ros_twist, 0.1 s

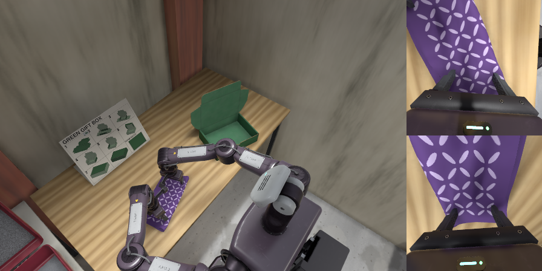R 609 -102 797, 7 -18 -98, 94 34 0, 79. L 536 77 797, -4 -23 -97, -99 17 0, 88. Base. Camera 30 379 2073, 40 -50 -77, -77 -64 1

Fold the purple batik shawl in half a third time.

right_twist: {linear: {x: 0.033, y: 0.024, z: -0.004}, angular: {x: -0.18, y: -0.07, z: 0.49}}
right_gripper: {position: 0.079}
left_twist: {linear: {x: -0.054, y: -0.021, z: 0.001}, angular: {x: -0.05, y: 0.01, z: 0.50}}
left_gripper: {position: 0.088}
cmd_vel: {linear: {x: 0.000, y: 0.000}, angular: {z: 0.00}}
